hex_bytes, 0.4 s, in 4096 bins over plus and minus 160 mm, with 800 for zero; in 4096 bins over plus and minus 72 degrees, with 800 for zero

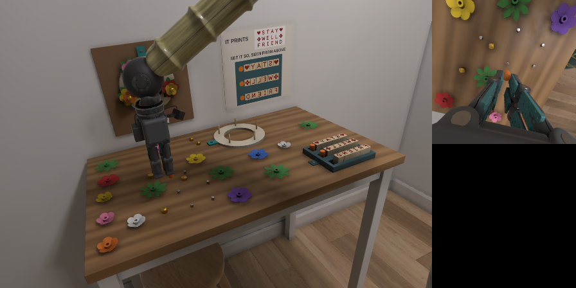R -170 363 586, -1 100 0, 39 1 -92, 14. Base. Camera 1235, -4 46 89, 100 9 0

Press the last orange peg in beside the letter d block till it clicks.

D4C957807800800800FFF800800800
